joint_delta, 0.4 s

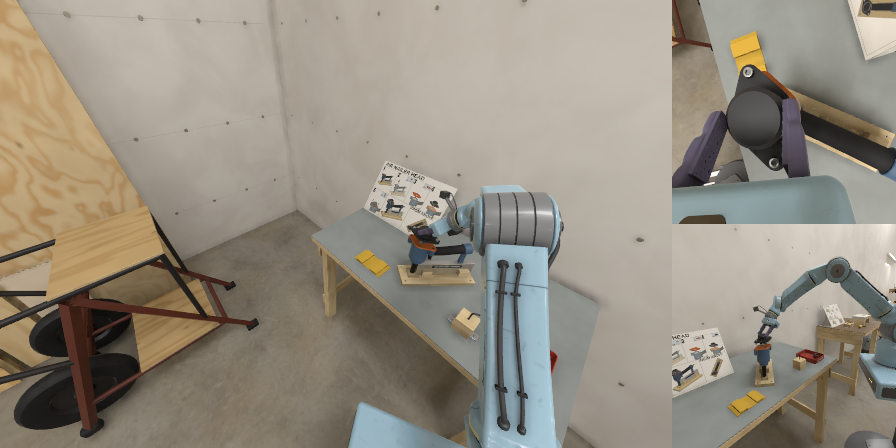R joints -13 43 -23 85 57 61 62, 719 102 1072, 40 55 -73, 81 -59 0, 52. Torso joints 584. Camera 21 214 1582, 73 27 -63, 34 -94 0

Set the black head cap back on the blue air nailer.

R505518510504525483482491
